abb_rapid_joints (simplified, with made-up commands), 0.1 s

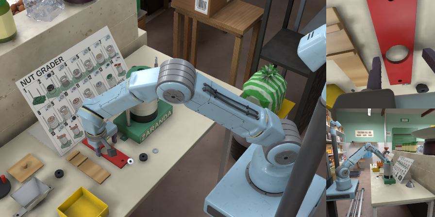R joints -40 48 -14 86 0 55 5, 560 306 23, 0 1 -100, 1 -100 -1, 68. Torso joints 504. Base. Camera -159 844 1091, 45 -55 -70, -78 -63 0
MoveAbsJ [-40.0,48.3,-14.3,86.2,0.5,55.0,4.9], v10, fine, tool0;
g_MoveTo 67.6;
Set_torso [503.6];
Set_base [0.0,0.0,0.0];

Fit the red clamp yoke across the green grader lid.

MoveAbsJ [-39.6,48.9,-14.1,86.5,0.7,54.1,4.7], v80, fine, tool0;
g_MoveTo 58.9;
Set_base [0.0,-0.2,0.0];
